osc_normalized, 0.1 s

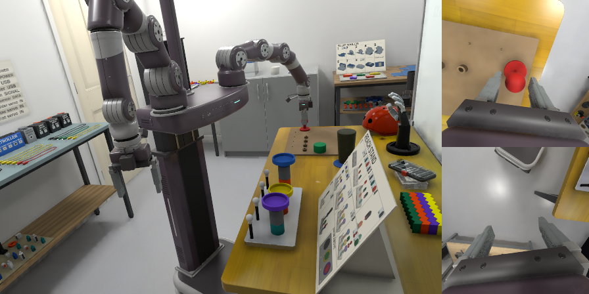R 173 -443 983, 0 -1 -100, 78 62 0, 94. L 139 706 803, 0 0 -100, -34 94 0, 58. Base. Camera 831 -844 1364, -61 70 -37, 78 61 -13

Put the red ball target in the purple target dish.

[0.000, 0.000, 0.000, 0.000, 0.000, 0.000, -1.00, 0.000, 0.000, 0.000, 0.000, 0.000, 0.000, -0.24, 0.000, 0.000, 0.000]
